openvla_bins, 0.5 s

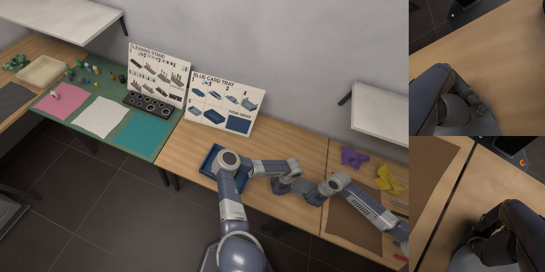R 564 310 981, 27 9 96, -48 87 6, 0, tips 15 47 121, 22 55 125, 4 54 125, -13 50 122, -28 53 110. L 362 250 1004, 7 2 100, 9 -100 1, 0, tips 8 -43 124, 18 -43 123, 2 -55 128, -13 -50 123, -28 -49 110. Base. Camera 1004, 5 -50 -86

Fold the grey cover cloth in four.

129 130 128 128 128 128 0 127 124 130 128 130 129 128 129 128 128 130 128 128 128 128 127 129 129 128 128 128 0 127 134 130 129 124 130 128 126 129 128 126 128 128 126 128 128 128 128
